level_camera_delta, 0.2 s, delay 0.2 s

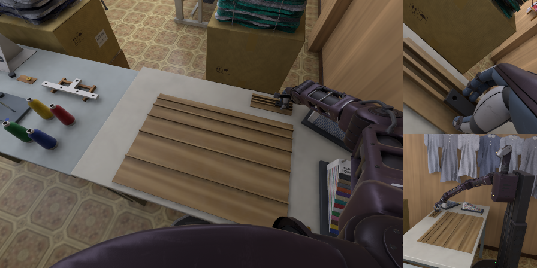R 352 622 504, 0 100 0, 29 0 96, 31, tips 13 17 105, 20 61 105, 5 61 105, -8 34 56, -18 33 51. Base. Head -3 60. Camera 1427, 0 87 50, 100 0 0

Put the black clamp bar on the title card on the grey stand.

R500502501500500500484t500508500i500493500m500492500r500500500l500500500 B500500500
